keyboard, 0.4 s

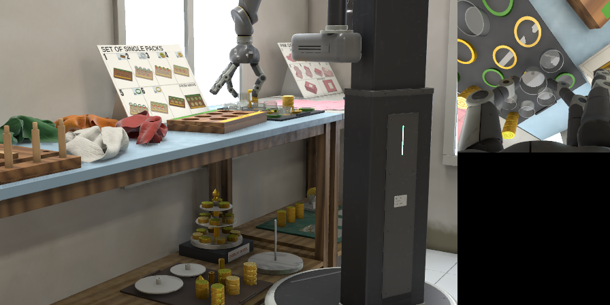R 57 188 2424, 0 100 0, -99 0 -16, 50, tips 0 -39 176, 30 116 164, 0 35 178, -30 116 164. Base. Camera 277, 0 17 99, 100 1 0

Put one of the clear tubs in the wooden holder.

> a37 r13 s85 e1 x15 index 0 -7 4 ring 0 -7 4
